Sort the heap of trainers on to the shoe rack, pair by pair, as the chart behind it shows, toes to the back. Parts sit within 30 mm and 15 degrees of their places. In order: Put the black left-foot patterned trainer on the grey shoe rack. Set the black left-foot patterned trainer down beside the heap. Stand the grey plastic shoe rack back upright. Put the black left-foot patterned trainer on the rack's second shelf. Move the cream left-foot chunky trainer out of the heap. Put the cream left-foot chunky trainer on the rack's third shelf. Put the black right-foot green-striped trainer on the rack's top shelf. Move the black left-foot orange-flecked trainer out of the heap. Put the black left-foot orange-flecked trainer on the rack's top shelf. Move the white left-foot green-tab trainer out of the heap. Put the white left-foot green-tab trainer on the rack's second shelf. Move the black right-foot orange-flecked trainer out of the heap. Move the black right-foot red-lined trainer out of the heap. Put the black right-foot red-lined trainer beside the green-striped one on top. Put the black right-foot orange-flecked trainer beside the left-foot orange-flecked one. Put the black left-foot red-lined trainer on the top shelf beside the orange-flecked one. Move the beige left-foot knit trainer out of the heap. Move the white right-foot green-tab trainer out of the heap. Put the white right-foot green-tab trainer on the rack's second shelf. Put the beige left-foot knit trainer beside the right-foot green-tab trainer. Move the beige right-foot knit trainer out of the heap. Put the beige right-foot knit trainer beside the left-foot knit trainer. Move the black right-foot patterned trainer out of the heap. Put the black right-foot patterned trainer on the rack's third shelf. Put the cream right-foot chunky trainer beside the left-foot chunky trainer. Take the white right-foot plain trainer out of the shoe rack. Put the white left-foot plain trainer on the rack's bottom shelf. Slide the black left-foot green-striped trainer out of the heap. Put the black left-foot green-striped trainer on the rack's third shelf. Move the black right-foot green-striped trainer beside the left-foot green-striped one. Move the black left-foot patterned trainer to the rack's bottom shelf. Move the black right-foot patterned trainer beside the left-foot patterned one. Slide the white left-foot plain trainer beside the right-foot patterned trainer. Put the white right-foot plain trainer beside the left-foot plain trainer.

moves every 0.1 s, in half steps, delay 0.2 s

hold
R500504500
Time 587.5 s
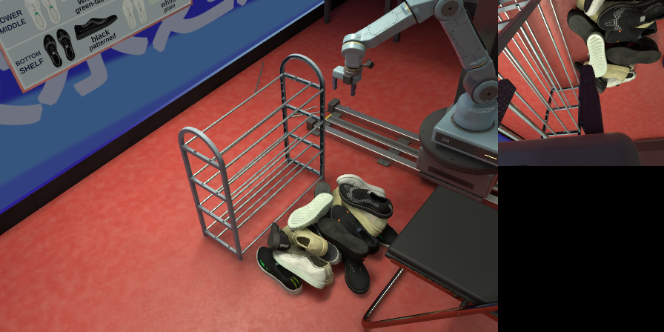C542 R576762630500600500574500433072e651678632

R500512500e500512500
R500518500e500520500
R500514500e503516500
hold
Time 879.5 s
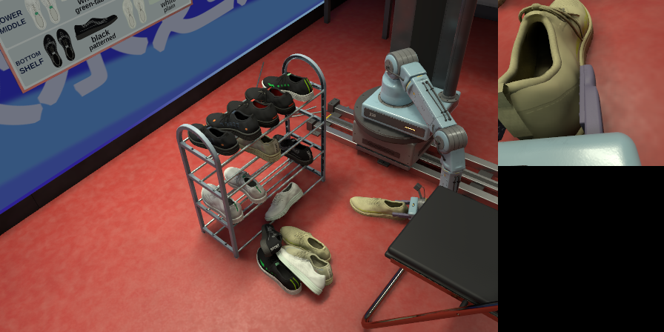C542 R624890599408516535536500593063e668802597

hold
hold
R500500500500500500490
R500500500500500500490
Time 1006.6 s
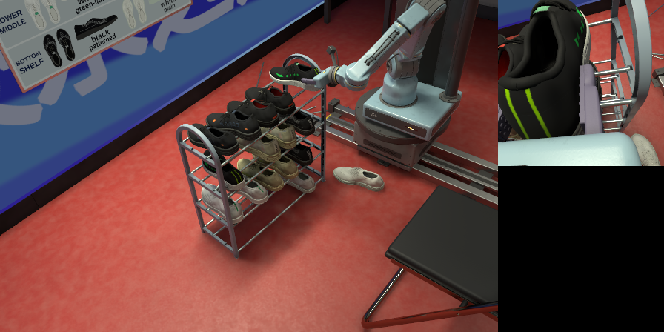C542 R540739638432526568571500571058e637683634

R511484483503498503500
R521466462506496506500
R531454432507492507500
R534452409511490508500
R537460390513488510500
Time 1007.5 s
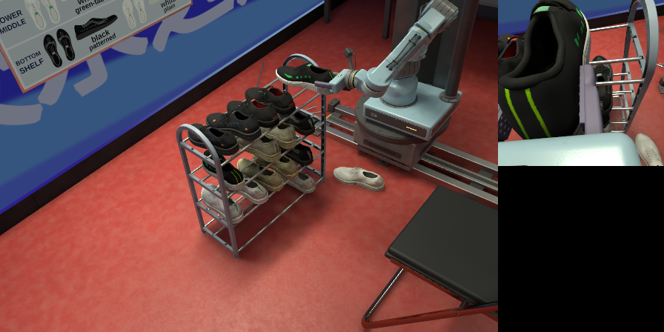C542 R549727612424515563563498577058e647688627

R514546384508484506500
R507566394507486504500
R496580405504488504500
R483594418500490503500
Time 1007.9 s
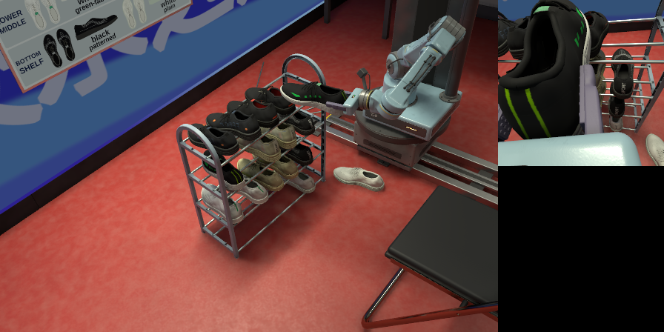C542 R554734583416506553553493585058e650705610

R472602432497492500500
R460606449494494497500
R449608461493496496500
R438604475493500496500
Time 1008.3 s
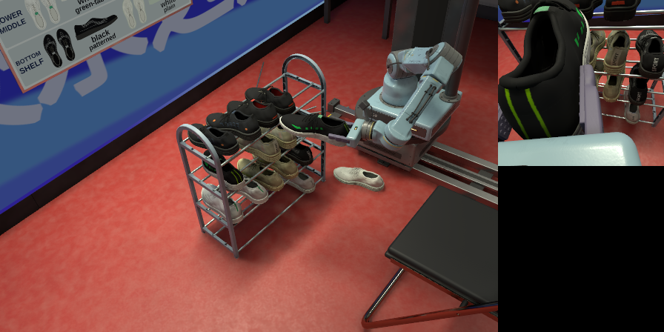C542 R551752568412506548547493588058e646718600

R428604482492502494500
R422598490490502496500
R422588496492504497500
R432568500493504499500
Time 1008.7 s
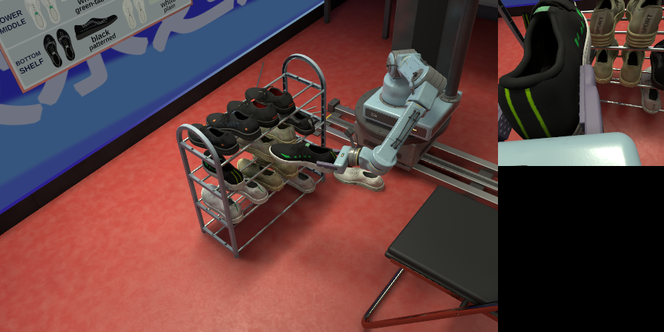C542 R537778561413513547547496588058e628738592

R449546503
R472520500
R490506501
hold
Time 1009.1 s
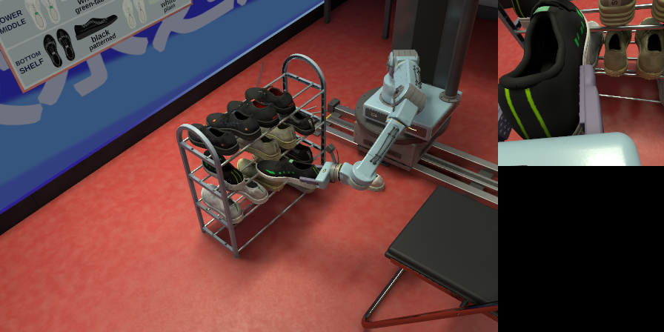C542 R524792561414517548548499588058e617749591

hold
R482498513500504500500
R462498527501506501500
R449500537500508503500
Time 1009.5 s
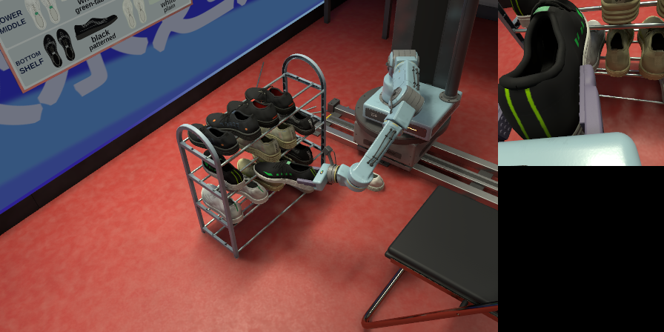C542 R523792561414517548548499588058e616749591

R449500537500508503500
R446500537500510503500
R446500537500510503500
R446502540501510501500
